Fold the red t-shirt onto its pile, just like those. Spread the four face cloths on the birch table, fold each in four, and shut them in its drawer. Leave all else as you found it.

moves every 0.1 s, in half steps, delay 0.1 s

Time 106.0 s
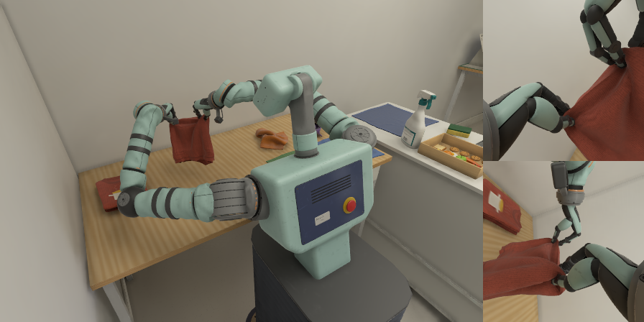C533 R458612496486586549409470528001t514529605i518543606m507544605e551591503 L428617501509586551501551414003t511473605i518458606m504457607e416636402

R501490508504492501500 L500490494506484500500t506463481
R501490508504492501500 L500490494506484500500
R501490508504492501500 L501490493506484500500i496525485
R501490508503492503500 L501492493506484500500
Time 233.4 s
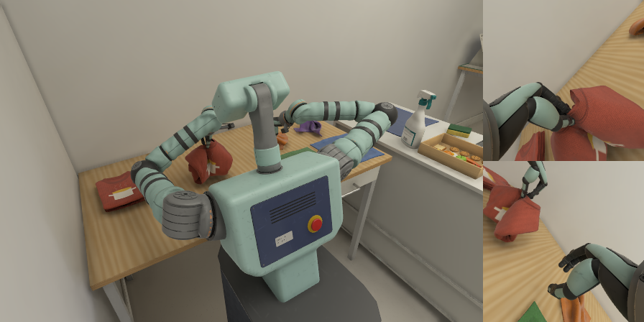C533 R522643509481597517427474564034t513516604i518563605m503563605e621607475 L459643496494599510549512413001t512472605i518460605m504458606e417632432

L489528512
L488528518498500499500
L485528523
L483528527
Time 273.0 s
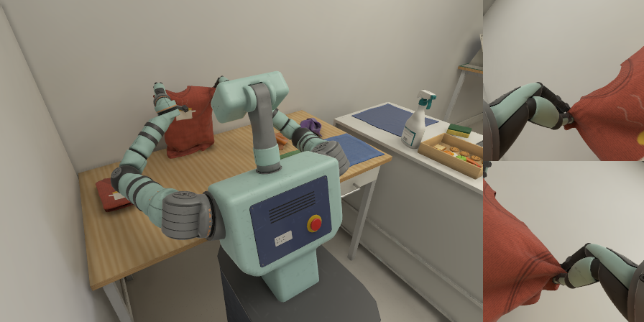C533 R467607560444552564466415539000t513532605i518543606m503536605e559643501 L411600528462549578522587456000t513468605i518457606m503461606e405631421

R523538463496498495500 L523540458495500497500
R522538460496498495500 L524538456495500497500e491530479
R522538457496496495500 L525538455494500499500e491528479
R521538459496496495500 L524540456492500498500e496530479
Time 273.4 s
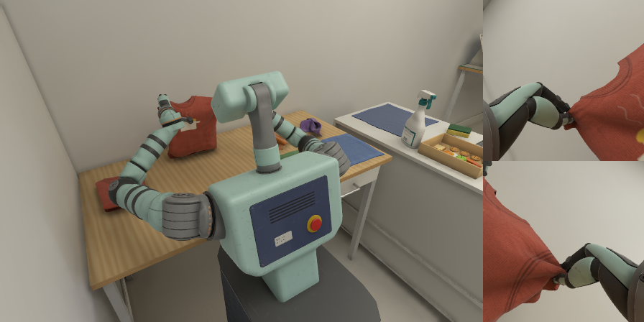C533 R472617552444555562463417541000t513532605i518543606m503536605e566651498 L416610519463552577524585453000t513468605i518457606m503461606e403639416

R522536460494498494500 L524540456493500496500e499532481
R522536462494498494500 L523538458493500496500e499530481
R521536463494498494500 L522538460491500495500e500530484
R521534463492498493500 L522538462491500495500e502528485
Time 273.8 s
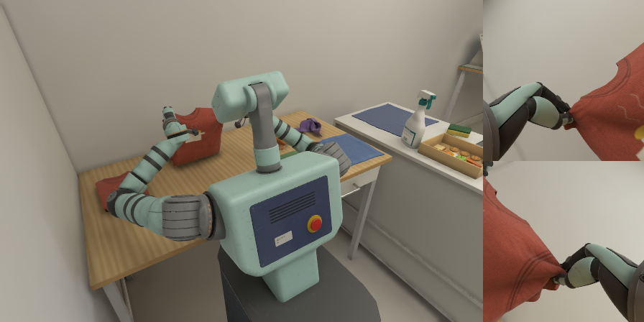C533 R477626543445560559459420543000t513532605i518543606m503537605e573657495 L421620509464557574525582449000t513469605i518457606m503461606e402646411

R521534463491498492500 L522536462491500495500e503526486
R520530465491498492500 L521534463489500496500
R517530466491498491500 L520532465489498496500
R516528468491498491500 L519530467490498494500
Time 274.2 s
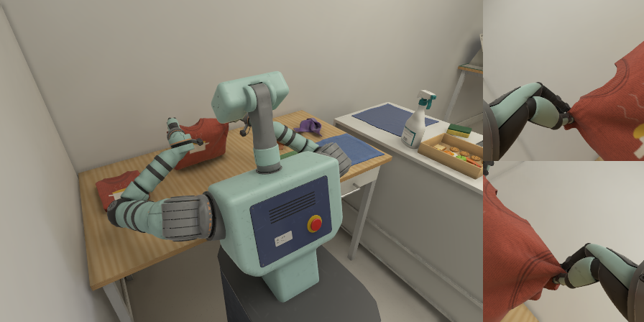C533 R482636535448567553454426548000t513532605i518543606m503537605e580661491 L426630500466564569528577442000t512469605i518457606m503461606e403654407

R517526470491498492500 L518528469490500494500
R516524472492498493500e519498495 L517526470490500494500
R514520476493498492500 L515524474490500494500
R513518477493498492500 L511520476490500497500
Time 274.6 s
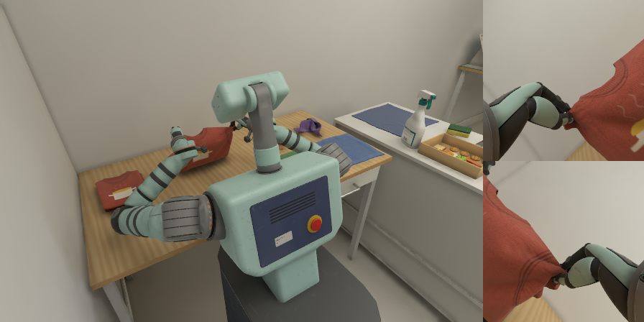C533 R485642529451572549449431551000t513532605i518543606m503537605e583661490 L430636494469570564532571437000t512469605i518457606m503461606e404658405

R509516480494500494500 L510516478492500498500e501508494
R505508487496500495500 L508508486
hold
R501496498
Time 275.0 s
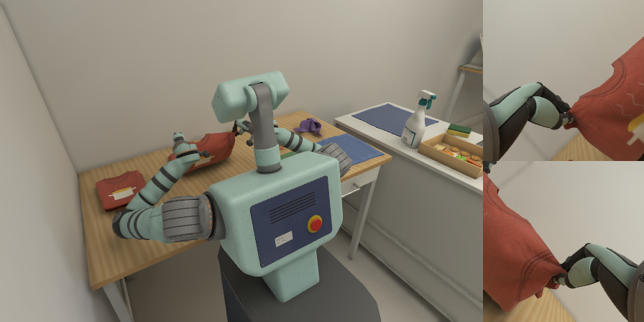C533 R487646525455577546446436554000t513532605i518543606m503537605e586662489 L432640490470574560533567434000t512469605i518457606m503461606e405660404

hold
hold
hold
hold
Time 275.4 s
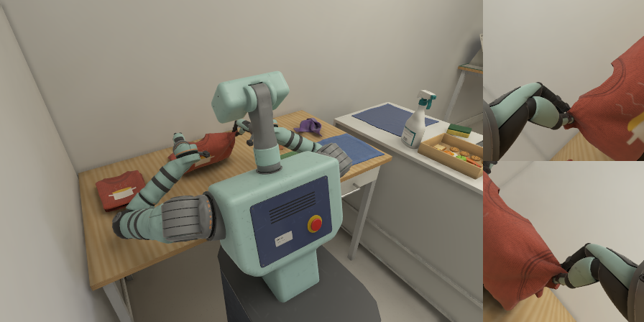C533 R487646525455577545445436554000t513532605i518543606m503537605e586661489 L432640490470574560533567434000t512469605i518457606m503461606e405660404

hold
hold
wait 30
R500496500 L500496500 B499500500
R498496503 L498496503 B498500500
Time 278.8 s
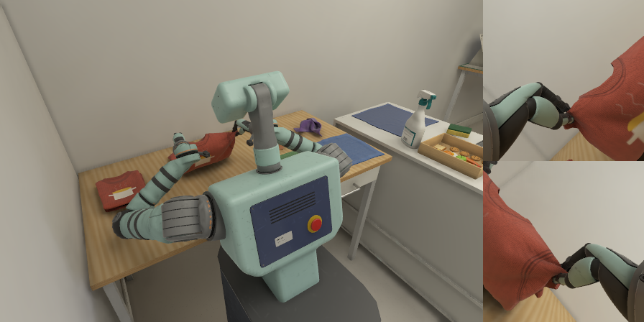C533 R487646525455577545445436554000t513532605i518543606m503537605e586661489 L432640490470574560533567434000t512469605i518457606m503461606e405660404

R496496503 L498496503 B496500500
R495496504 L495496504 B495500500
R496496507 L494496506 B494500500
R494496510 L494496510 B493500500
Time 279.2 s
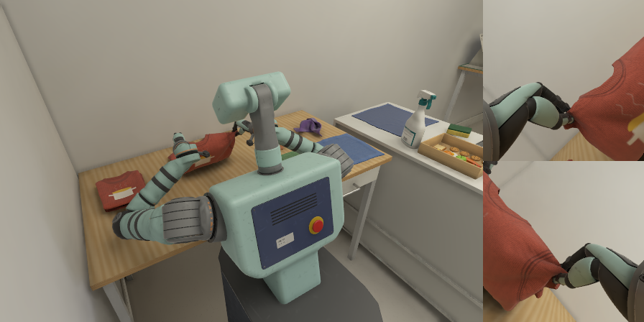C533 R487646525455577545445436554000t513532605i518543606m503537605e586661489 L432640490470574560533567434000t512469605i518457606m503461606e405660403

R493496512 L493498512 B492500500
R493496512 L493496512 B491500500
R492496514 L492496514 B490500500
R491496516 L491496516 B489500500
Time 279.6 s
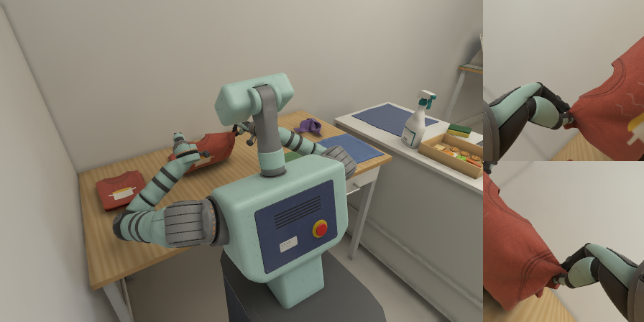C533 R487646525455577545445436554000t513532605i518543606m503537605e586660486 L432640490470574560533567434000t512469605i518457606m503461606e407659400

R490496517 L488496516 B488500500
R489496519 L488496518e494486506 B487500500
R487496520 L488496521e496484507 B486500500
R487496520 L488496521e498488508 B486500500
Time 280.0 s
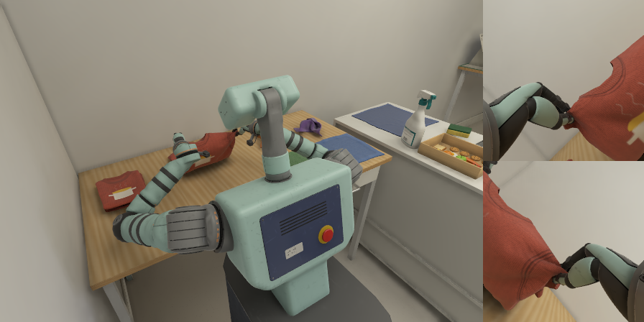C533 R487646525455577545445436554000t513532605i518543606m503537605e586659483 L432640490470574560533567434000t512469605i518457606m503461606e409656397

R487496523 L488496521e500488509 B486500500
R486496524 L487498523 B485500500
R486496524 L486496524 B484500500
R487496523 L485496523 B484500500
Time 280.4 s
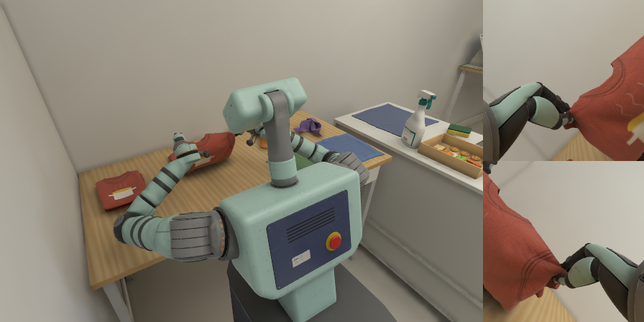C533 R487646525455577545445436554000t513532605i518543606m503537605e586658479 L432640490470574560533567433000t512469605i518457606m503461606e412654393

R487496523 L485496523 B484500500
R485498526 L485496526 B483500500
R484496525 L486496524 B483500500
R486494524 L486496524 B484500500
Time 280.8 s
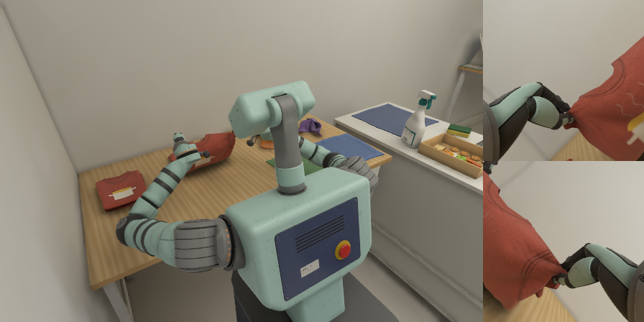C533 R487646525455577545445436554000t513532605i518543606m503537605e586656474 L432640490470574560533567433000t512469605i518457606m503461606e416652389

R486494524 L486496524 B484500500
R485498526 L486496524e501484514 B483500500
R486496524 L486496524e501482514 B484500500
R487494523 L486496522 B485500500
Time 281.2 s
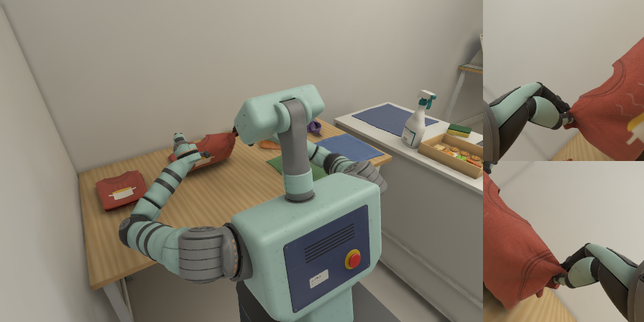C533 R487646525455577545445436554000t513532605i518543606m503537605e585654469 L432640489470574560533567433000t512469605i518457606m503461606e420649385

R487496523 L487496523 B485500500
R487498523 L487498523 B485500500
R488496521 L488496521 B486500500
R489496519 L489494519 B486500500
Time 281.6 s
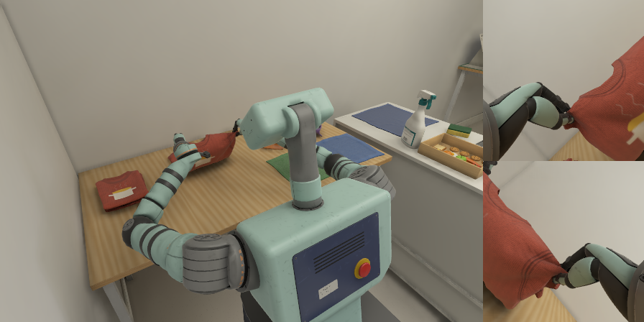C533 R487646525455577545445436554000t513532605i518543606m503537605e584652464 L432640489470574560533567434000t512469605i518457606m503461606e424647382

R488496518 L488496518 B487500500
R490496517 L489496515 B488500500
R491496516 L491496516 B489500500
R492498514 L492498514 B490500500
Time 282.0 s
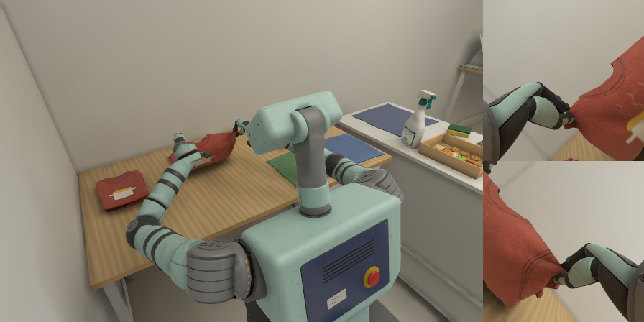C533 R488646524455577545445436554000t513532605i518543606m503537605e583649460 L433640489470574560533567434000t512469605i518457606m503461606e428645379

R493496512 L493496512 B491500500
R492496509 L494496510 B492500500
R495496509 L493496508 B493500500
R496496507 L494496506 B495500500
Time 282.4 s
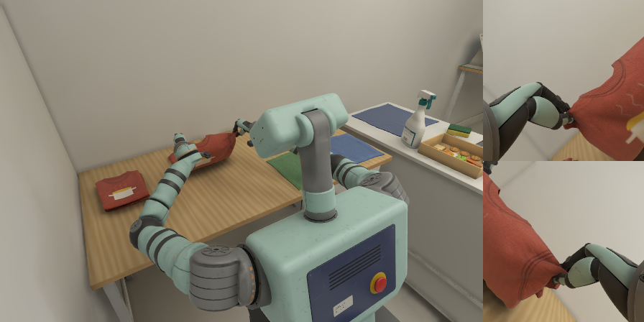C533 R488646524455577545445436554000t513532605i518543606m503537605e582648457 L433640488470574560533567434000t512469605i518458606m503461606e431644378

R497494505 L497496505 B496500500
R498496503 L498498503 B496500500
L499496502
R501496498
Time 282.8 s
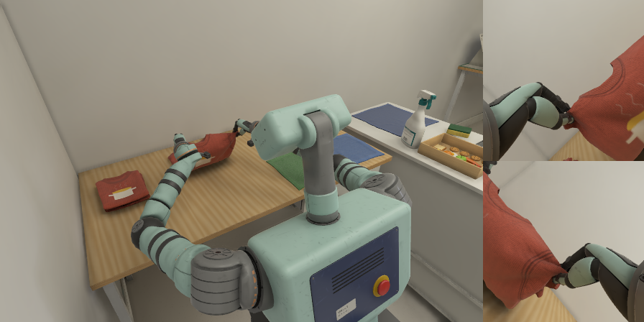C533 R488646524455577545445436554000t513532605i518543606m503537605e582647455 L433641488470574560533567434000t512469605i518458606m503461606e433643377

hold
hold
hold
hold
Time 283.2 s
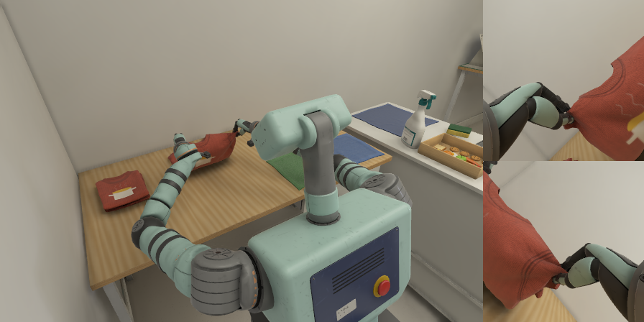C533 R488646524455577545445436554000t513532605i518543606m503537605e582647455 L433640489470574560533567434000t512469605i518458606m503461606e433643377

hold
R506504490498498499500 L506504490
R508512482 L511514481498500499500
R510516478497496496500 L511518476497500498500
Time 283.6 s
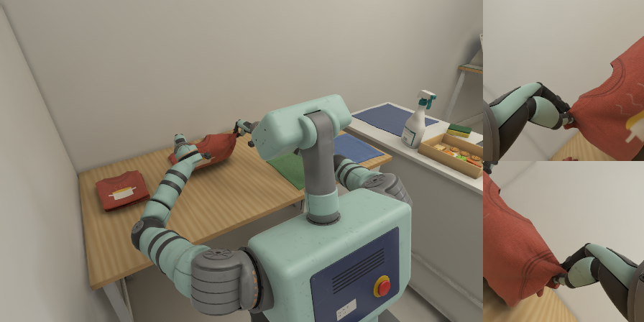C533 R489648522455577544445437554000t513532605i518543606m503537605e583648455 L434642487471574560533567433000t512469605i518458606m503461606e433645376

R514516476497494496500 L513520473497500498500
R516520472497494498500 L517524470497500498500
R517522470495494497500 L518526469497500498500
R517524470496494495500 L517528466497500498500
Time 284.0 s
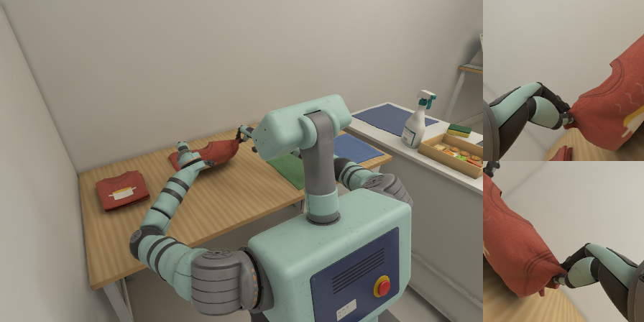C533 R491652518455579541441439553000t513532605i518543606m503537605e588650454 L437647482472576558534565432000t512469605i518458606m503461606e432648373

R516524468496494495500 L518530464495500497500
R517524466496492495500 L521530463495500497500e496520482
R521528463494492494500 L522530462494498499500e497520480
R521528463495492493500 L522532462494500499500
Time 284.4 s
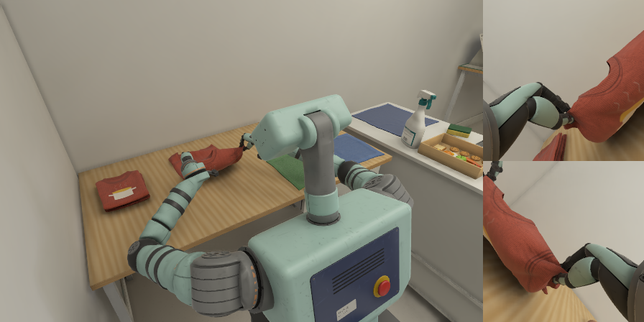C533 R495658511456582536436443552000t513533605i519543606m503537605e594653453 L441655474473579556535562430000t512469605i518458606m503461606e431654368

R521526463495490493500 L522534462495500497500
R521526463494490494500 L520534461493500496500
R521526463494492494500 L522532460491500495500
R521526463495492493500 L522532460491500495500
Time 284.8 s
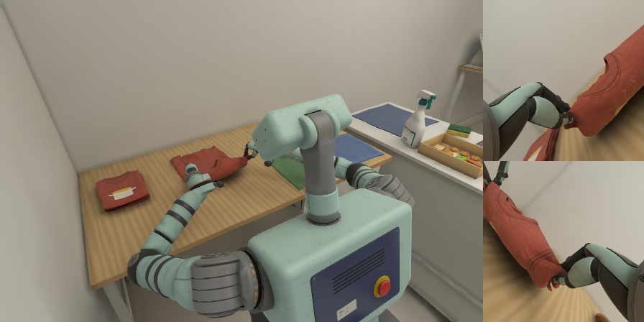C533 R500665503458586530430448550000t513533605i519543606m503537605e601654451 L446663465474582552536558427000t512469605i518458606m503461606e431660362

R521526463497490494500 L522530462493500496500e501518482
R520524465497490494500 L521528463493500496500e501516482
R521522466495490493500 L520528465492500498500e504518481
R520518468495490493500 L520526465494500499500e505518482
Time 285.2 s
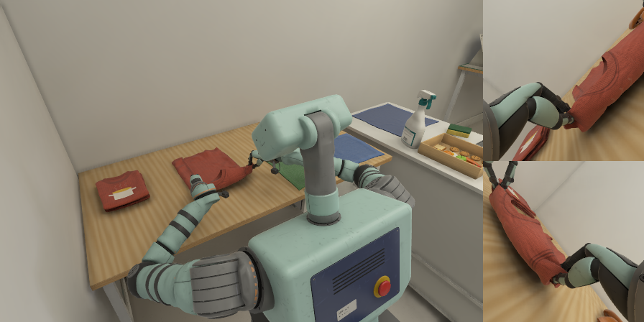C533 R504672495460588525425453546000t513533605i519543606m503537605e608655450 L451670457477585547538552424000t512469605i518458606m503461606e431665357

R518518469495490493500 L520524465497500498500e504518481
R516516472495492493500 L516520468
R514512471497492494500 L515516469
R514510476497492494500 L514514471
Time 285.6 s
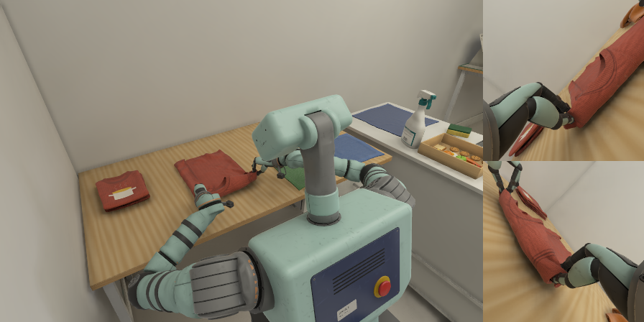C533 R508676489464591519419459542000t513533605i519543606m503537605e613654449 L455676450478586545538550423000t512469605i518458606m503461606e432669353

R512508479497494494500 L513510477
R507504488 L507504488
R501498494 L503502495
hold
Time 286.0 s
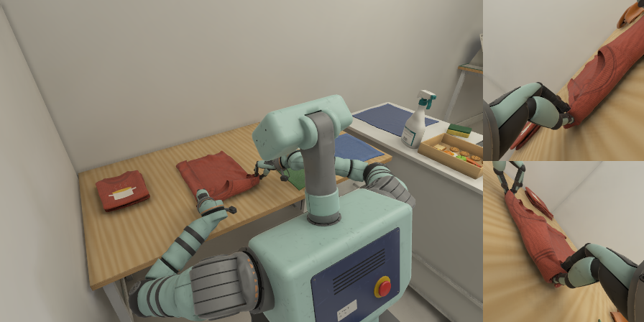C533 R510678485466593516417462540000t513533605i519543606m503537605e615652448 L457678446478586545538550423000t512469605i518458606m503461606e433672349

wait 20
Li496525485
hold
hold
hold
hold
hold
hold
hold
hold
hold
hold
hold
hold
hold
hold
hold
hold
L499494497497500498500
L501494498493500496500t504470485i497520489m501509493
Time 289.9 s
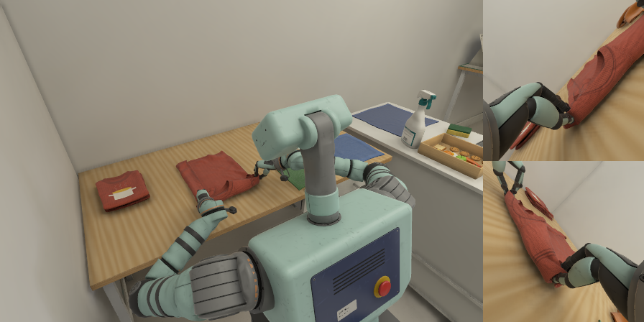C533 R510678485466593516417462540000t513533605i519543606m503537605e615652448 L457678446478586545538550422000t512469605i518458606m503461606e433672349

L500494500491500495500t502487494i499503497m501497497
L498492499493500496500t500505499i499490499m500485499
L501494498497500498500t500510500i499486500
Lt500513500i499487499m499484500
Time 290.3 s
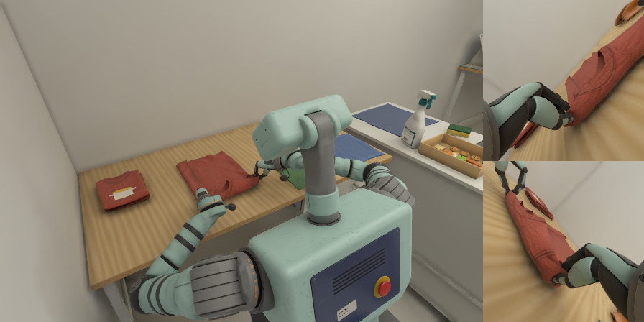C533 R510678485466593516417462540000t513533605i519543606m503537605e615652448 L457678446481589540540545420000t513468604i518454606m504456605e433672351

Lt500510500
Lt500504500i500498500m500496500
Lt500500501m500501500
hold
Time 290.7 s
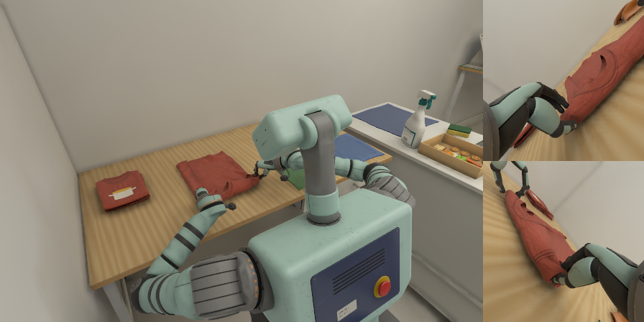C533 R510678485466593516417462540000t513533605i519543606m503537605e615652448 L457678446481590540540544420026t513480604i517441605m503441605e434672351

L499496497t500497500
L499484497494500499500t500495500i500505500m500504500
L499472497487500495500t500495499i500502500m500501500
L501464498486500492500t501484495i500510497m500504499e500480530
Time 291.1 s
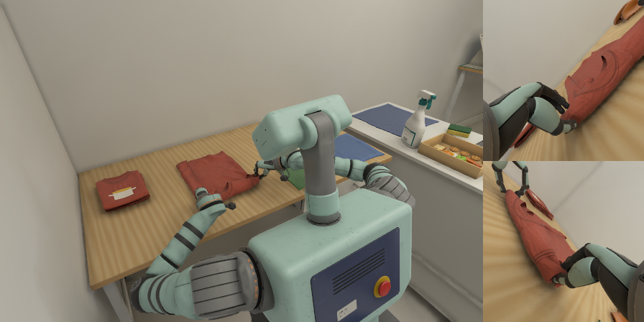C533 R510678485466593516416462540000t513533605i519543606m503537605e615652448 L457677446481591538540542419021t513477605i518443605m503444605e434671352

L501460498486498492500t503472489i499517494m501508497
L503460504485498494500t504471486i499519492m501510496
L507460513485498494500t499510503i500494502m500498501
L511460529486496492500i501494503m500496503
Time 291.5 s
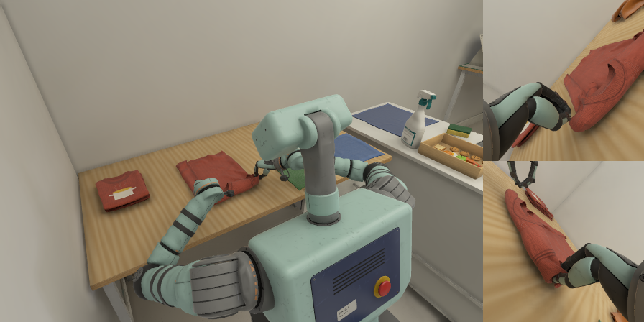C533 R510678485466593516417462540000t513533605i519543606m503537605e615652448 L457669446486595527543531415000t513459599i517453603m504451602e435667359

L518462545488494493500t500515505i501495502
L523470554489494496500i501498501m500499501
L524478559491496495500t500503501
L525488562491498495500
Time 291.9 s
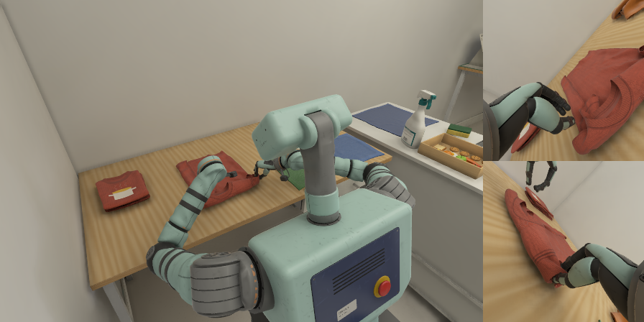C533 R510678485466593516417462540000t513533605i519543606m503537605e615652448 L461662455490598517547519414013t513473604i517448605m504447605e442661374

L522496563491498495500
L519504564494500494500
L519508561496500495500
L518510546497500498500
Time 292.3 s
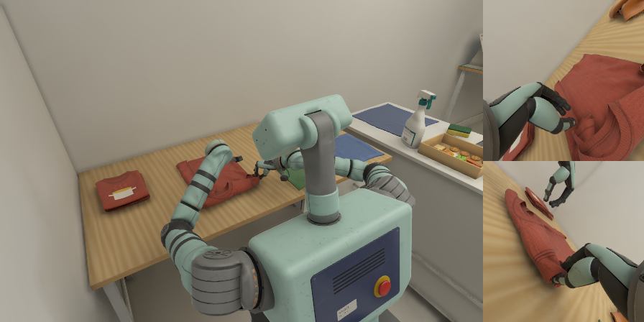C533 R510678485466593516417462540000t513533605i519543606m503537605e615652448 L466661470494599509549511413014t513474604i518448605m504448605e450653385

L516514532
L513520518
L509528505
L505534498
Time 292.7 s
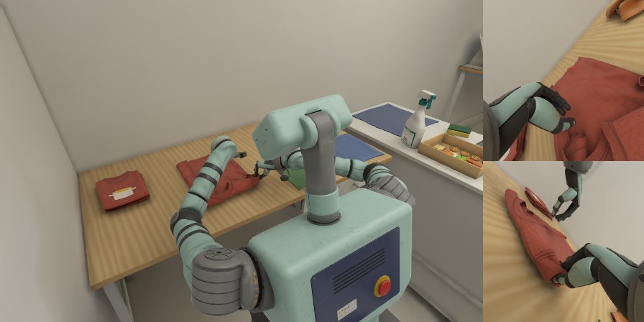C533 R510678485466593516417462540000t513533605i519543606m503537605e615652448 L470665478495600507549508413014t513474604i518448605m504448605e455649390

L504534497501500498500
L504520497e497502498
L502504497e496496500
hold
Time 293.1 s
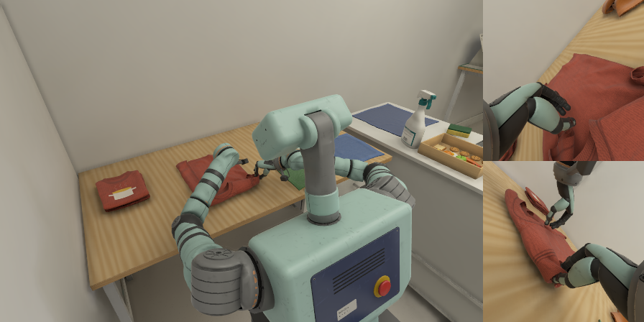C533 R510678485466593516417462540000t513533605i519543606m503537605e615652448 L471673479496600507549508413014t513474604i518448605m504448605e455652389

hold
hold
hold
R499498497 L504506493
R499498497499500497500 L507516488
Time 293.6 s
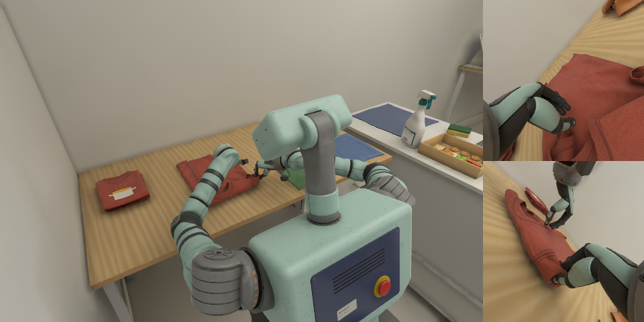C533 R510678485466593516417462540000t513533605i519543606m503537605e615652448 L471672479496600507549508413014t513474604i518448605m504448605e455652389

L508522486
R499496497497498496500 L509520484
R500498496498498495500 L512512479
R500498496498500495500 L512504475
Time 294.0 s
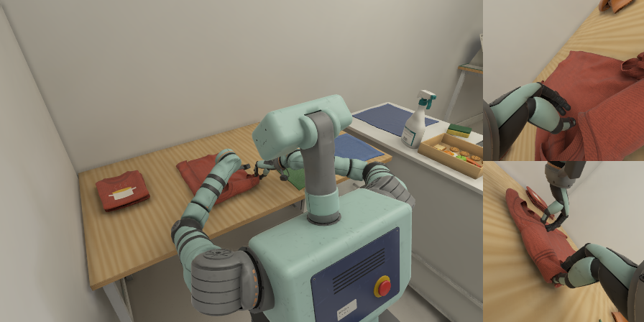C533 R510678485468593515416464540000t513533605i519543606m503537605e615651449 L473677476496600507549508413014t513474604i518448605m504448605e455656387

R498496495497498494500 L512500470
R500496496497496494500 L513498464498500499500
R501498494497496494500 L514498459497500498500
R501498494498494492500 L515496458497500498500
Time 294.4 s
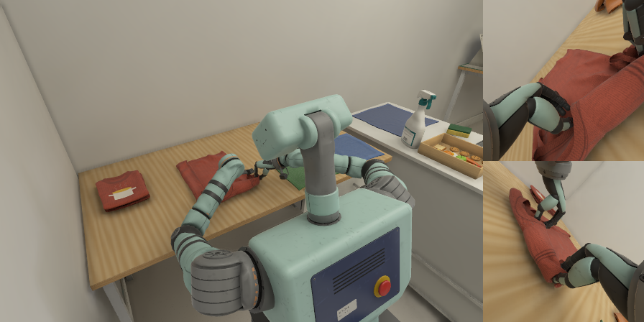C533 R510679484472595513413469539000t513533605i519543606m503537605e614649450 L476679470496600507549508413014t513474604i518448605m504448605e455660384

R501498494496494491500 L516496459495500497500
R502498492496494491500 L515496458495500497500e500516488
R504498493497492489500 L513496457495500497500e499516486
R505498491495492488500 L511498456495500497500e503518486
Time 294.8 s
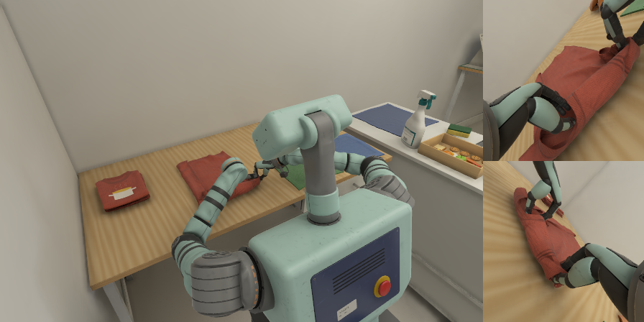C533 R511679483477597509410476536000t513533605i519543606m503537605e613647451 L479678461498600504549505413014t513474604i518448605m504448605e455665381

R503498490495494488500 L513496457495500497500
R503500490495494488500 L513498457495500497500
R505498491497492489500 L514498459495500497500
R505498491497492489500 L515498460494500499500
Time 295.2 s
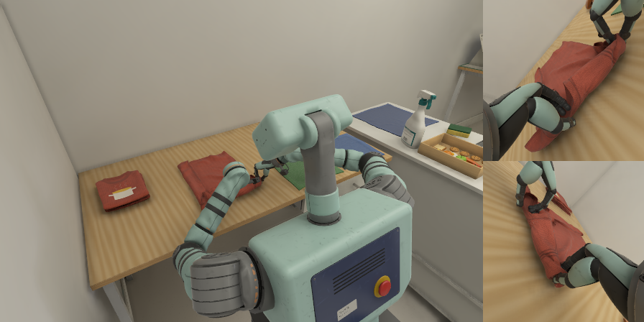C533 R512680482486599504406485532000t513533605i519543606m503537605e611644453 L482678452500600501549501413014t513474604i518448605m504448605e456670377

R504498493497494489500 L515498460494500499500
R504500493498494492500 L514498462e500510491
R503500490498494492500 L512498466497500498500e488500493
R502498492498494492500 L513500468495500497500e494502494
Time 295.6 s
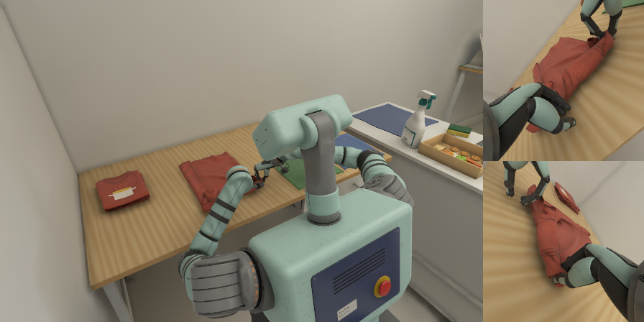C533 R514680481493600502404493527000t513533605i519543606m503537605e610642454 L486679444501600498549497413014t513474604i518448605m504448605e459675374

R501496494499496493500 L512498470e493500496
R500498496498496495500 L511496472498500499500e485494498
R500496496498496495500 L512496475498500499500e484490500
R500496496500496496500 L510496478497500498500e487492502
